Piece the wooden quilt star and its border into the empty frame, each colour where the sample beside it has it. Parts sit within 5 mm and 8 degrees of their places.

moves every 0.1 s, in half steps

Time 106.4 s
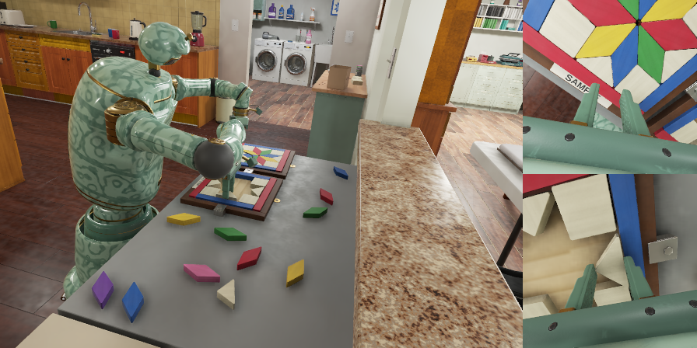C525 R485641499500600500475500403038e481578426 L490630594500600500524500403029e452584655

R497510497
hold
hold
R500498500501500498510
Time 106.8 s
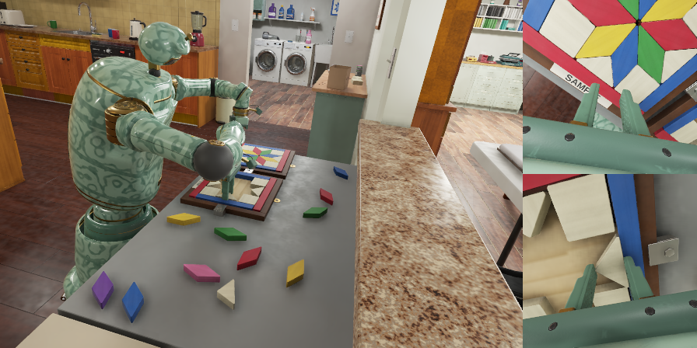C525 R485642498500600501475501403038e481579426 L490630594500600500524500403029e452584655

R500498500500500500506
hold
R498494499
R498488499
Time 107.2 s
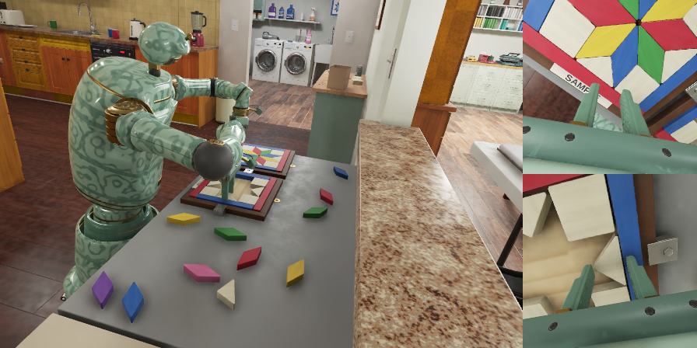C525 R485641498500600501475501403044e481578426 L490630594500600500524500403029e452584655

R500472489501504498500
R501454472500510500500
R503454444500520500500
R507470414500530500507
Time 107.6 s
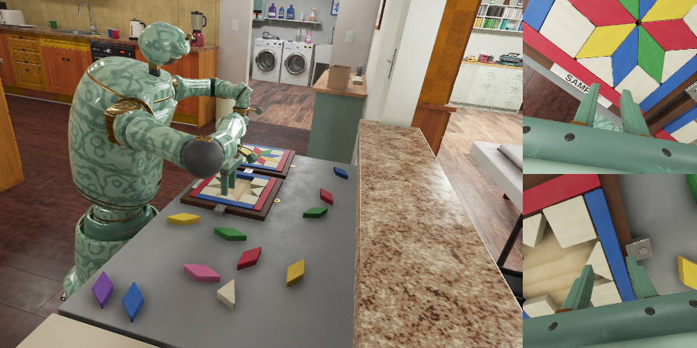C525 R486633489501600501464501407044e476574419 L490630594500600500524500403029e452584655

R509486390500538500500
R510494378500544500500e394494412
R511498371500546500500
R510500367497546501500
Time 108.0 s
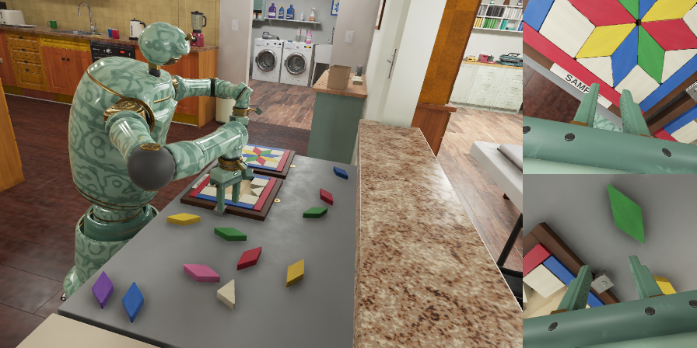C525 R489632462501600501435502424051e453574400 L490630594500600500524500403029e452584655

R510500367497546501500
R511500365498548499500
R510500367498546499500
R512500368497546501500
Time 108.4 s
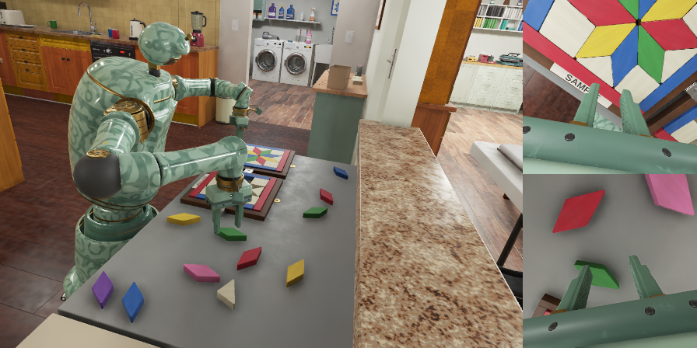C525 R491632432501600501413501451051e431576392 L490630594500600500524500403029e452584655

R512502368497546501500
R512502368498546499500
R510506373498540499500
R510514384497532501500
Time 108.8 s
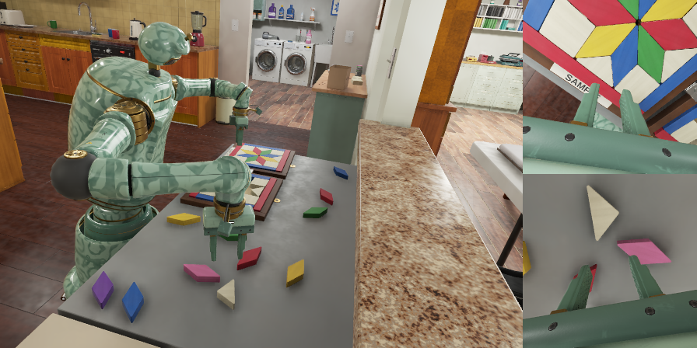C525 R494633404501600501402501481051e422576391 L489630594500600500524500403029e452584655

R507522409497522501500
R507526440498512499500
R505524465
R502514486
